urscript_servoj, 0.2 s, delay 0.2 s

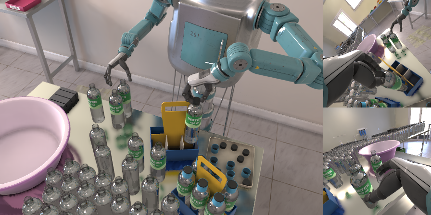R joints -38 27 15 132 33 -31 64, 351 -291 166, 50 65 -57, 79 -61 0, 77, tips 15 1 125, 21 93 125, 4 93 125. L joints 84 50 -73 111 92 -65 -6, 439 128 333, 0 0 -100, -40 92 0, 21, tips 15 -28 124, 21 -63 125, 5 -64 125. Torso joints 443. Base. Camera 1123 385 1003, -61 -36 -71, -52 85 2
servoj([-0.6546, 0.4769, 0.2564, 2.3054, 0.5780, -0.5357, 1.1199]) # right
rq_move(52) # right
set_thumb([0.015, 0.001, 0.125]) # right
set_index([0.021, 0.093, 0.125]) # right
set_middle([0.004, 0.093, 0.125]) # right
servoj([1.4708, 0.8665, -1.2724, 1.9418, 1.6113, -1.1370, -0.1058]) # left
rq_move(200) # left
set_thumb([0.015, -0.028, 0.124]) # left
set_index([0.021, -0.063, 0.125]) # left
set_middle([0.005, -0.064, 0.125]) # left
set_torso([0.443])
set_base([0.000, 0.000, 0.0000])

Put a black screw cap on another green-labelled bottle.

servoj([-0.5211, 0.3831, 0.1538, 2.2758, 0.4650, -0.6244, 1.1194]) # right
set_index([0.021, 0.093, 0.126]) # right
servoj([1.4322, 0.8730, -1.2878, 1.9656, 1.5692, -1.1033, -0.0944]) # left
rq_move(239) # left
set_thumb([0.017, -0.048, 0.118]) # left
set_index([0.020, -0.050, 0.120]) # left
set_middle([0.005, -0.057, 0.122]) # left
